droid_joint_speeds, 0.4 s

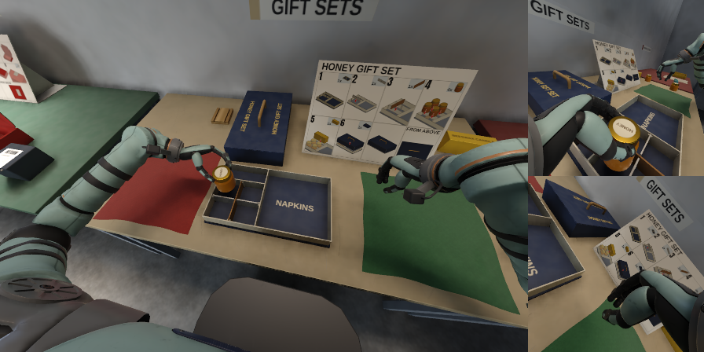R joints 39 49 -13 135 91 -125 83, 447 -200 141, 0 0 -100, 97 26 0, 13, tips 12 26 104, 18 52 106, 3 52 105. L joints 18 60 -5 109 135 -76 28, 420 219 119, -40 -71 -57, -86 50 -1, 45, tips 12 -10 104, 18 -67 106, 3 -68 105. Torso joints 200. Base. Camera 163 19 510, 56 16 -82, 22 -97 -4

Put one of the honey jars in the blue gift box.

[0.00, 0.00, 0.00, 0.00, 0.00, 0.00, 0.00, 0.83, 0.000, 0.000, 0.000, 0.000, 0.000, 0.000, 0.000, 0.000, 0.000, -0.07, -0.17, -0.09, -0.16, -0.12, 0.00, -0.25, 0.63, 0.000, 0.000, 0.000, 0.000, 0.000, 0.000, 0.000, 0.000, 0.000, 0.000, 0.000, 0.000, 0.000]
